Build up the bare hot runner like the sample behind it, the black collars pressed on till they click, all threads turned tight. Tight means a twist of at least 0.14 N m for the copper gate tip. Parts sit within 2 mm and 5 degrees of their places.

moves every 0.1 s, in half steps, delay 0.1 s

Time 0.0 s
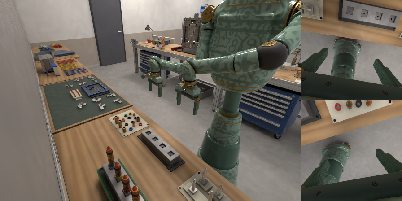C528 R505621503500600501447499585110e577575506 L544606424500600500448500585110e598529381

hold
Re498504516
R500498500e494508541
Re493510555
Re489508558 L501498503
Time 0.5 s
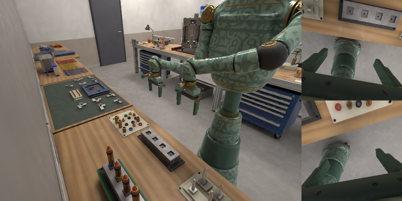C528 R505621503500600501447499585110e577576510 L544606424500600500448500585110e598529381

R502486501e489504547 L502484501
R502462501e486498535 L503464499
R500434500e471494549 L501438498
R497408501e449484577 L500414500
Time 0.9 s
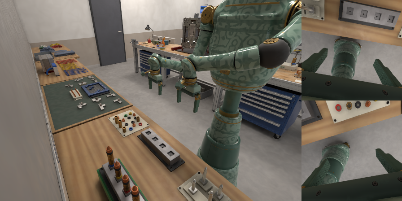C528 R505613503500600501447499585110e572576524 L544598424499600500448499585110e598525379

R497394501e425468603 L501400503
R498392499497500501500e404440625 L501396503
R500392500498500499500e396414622 L501398503
R503392503e402402596 L500396500
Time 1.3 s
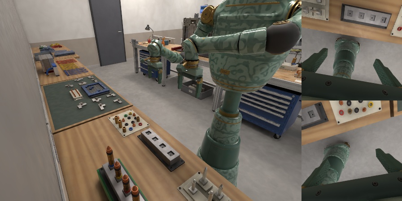C528 R505594503498600501447498585110e559570542 L544579425499600500448499585110e597514376

R502390501499500497500e414400568 L501396498
R502404501e435414543 L503398499
R500444500e466450521 L502428501
R500482500e490486504 L501468503
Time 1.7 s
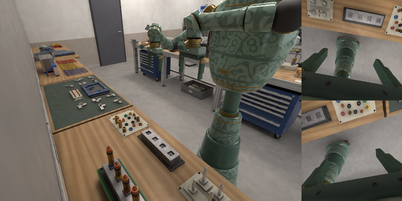C528 R505573503499600501447499585110e542550557 L544558424499600500448499585110e597499375

hold
hold
hold
hold
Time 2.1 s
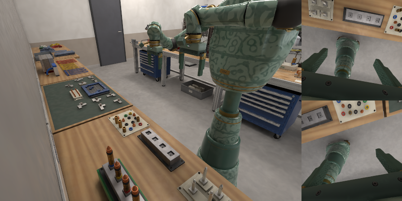C528 R505572503500600501447499585110e540548558 L544556425500600500448500585110e597497375

hold
R502498501
L500500500
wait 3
B502498501
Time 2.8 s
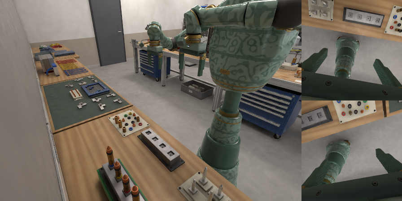C528 R505572503500600501447499585110e540548558 L544556425500600500448500585110e597497375

B506493502
B511487503
B516482505
B521478507
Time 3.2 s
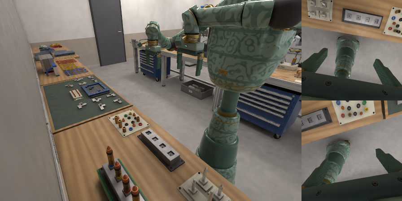C528 R501572504499600501447499585110e536548559 L540556425499600500447500585110e594497376

B524474507
B525472508
B525472508
B523474507
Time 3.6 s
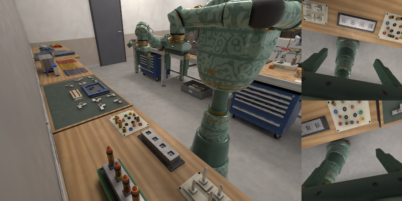C528 R485572505500600501445499583110e521548561 L526556427500600500445500584110e582497379

B521477506
B517481506
B513486504
B508492502
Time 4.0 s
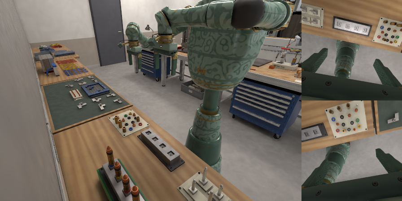C528 R472573506500600500443500582110e506548562 L514556429500600500444500583110e571497382

hold
hold
hold
hold
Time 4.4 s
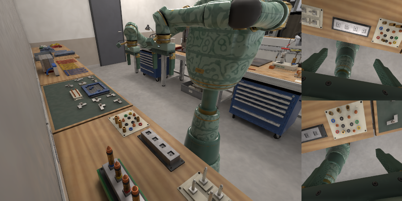C528 R471572506500600501443499582110e503548563 L513556429500600500444500583110e569497382

hold
L509494485500500500460
L526486464500500500460
L542478438500500500460
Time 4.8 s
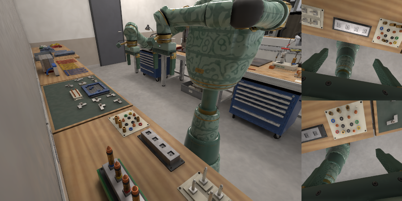C528 R470573506500600500443499582110e503548563 L514555427500600500444500583092e570497381

L553472421500500500460
L555470415500500500465
L556470414
L556470414e579494455
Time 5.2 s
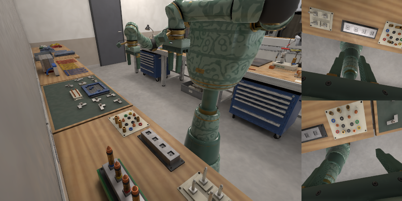C528 R471572506500600500443499582110e503548563 L525550410499600500444499583034e583493370

L558470414501500498500
L558470414
L556470414
L556470414
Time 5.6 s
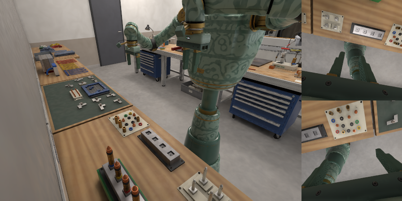C528 R471572506500600500443499582110e503548563 L537543391499600500444499583034e601492361

L556470414499498497500
L556470414
L554472417
L545476433
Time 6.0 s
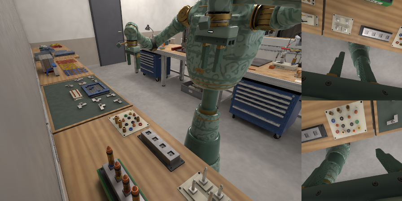C528 R471572506500600500443499582110e503548563 L548537372500600500443500582034e617490357

L531484453
L516492476
L503496493500500500500
hold
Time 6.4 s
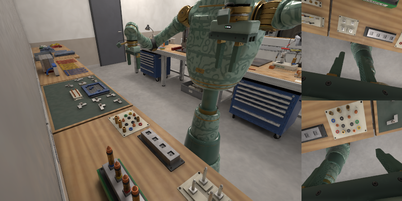C528 R471572506500600501443499582110e503548563 L554534364500600500443500582034e625490356

hold
hold
R500500500
R497502501501496503500
R493504501502492505500
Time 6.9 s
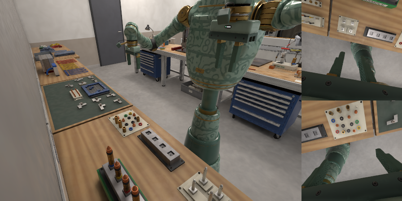C528 R471572506500600501443499582110e503548562 L554534364500600500443500582034e625490356

R489506499500488509500
R486508498501484512500
R481510498504480515500
R476512495505476518500e505508498
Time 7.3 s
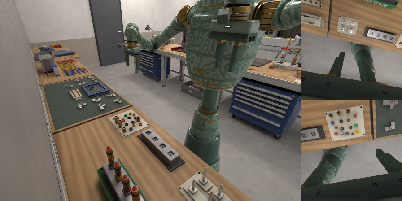C528 R468574506494600501436495577110e504549562 L554534364500600500443500582034e625490356

R473514492504470520500e507510499
R470512488505468522500e510512498
R467510485505464527500e512516497
R465510479504460529500e515518496
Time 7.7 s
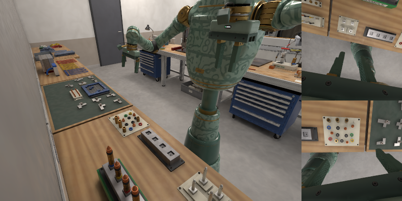C528 R462577504479598502423482561110e505551561 L554534364500600500443500582034e625490356

R464508474505456531500e515520496
R464502468506454534500e518520495
R467498462507452537500e520520494
R468494454507448541500e522522495
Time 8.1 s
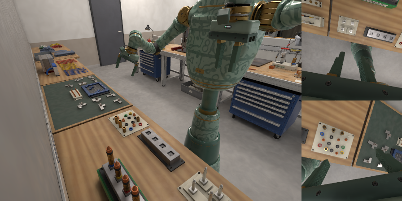C528 R455578498458591496414462533110e508555560 L554534364500600500443500582034e625490356

R473490445508446544500
R478482439509446546500
R485474433508444550500
R491466430509444555500
